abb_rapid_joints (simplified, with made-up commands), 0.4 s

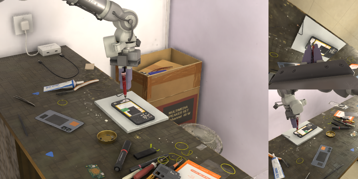R joints 2 77 -21 48 15 61 130, 665 -142 77, -8 -12 -99, 57 -82 5, 10. Torso joints 147. Camera -110 -1078 667, 59 67 -45, 76 -65 1
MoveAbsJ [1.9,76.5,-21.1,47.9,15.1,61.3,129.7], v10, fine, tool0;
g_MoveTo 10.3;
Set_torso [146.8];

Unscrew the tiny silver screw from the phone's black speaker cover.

MoveAbsJ [1.6,75.1,-18.4,51.0,9.7,58.0,110.3], v40, fine, tool0;
g_MoveTo 1.5;
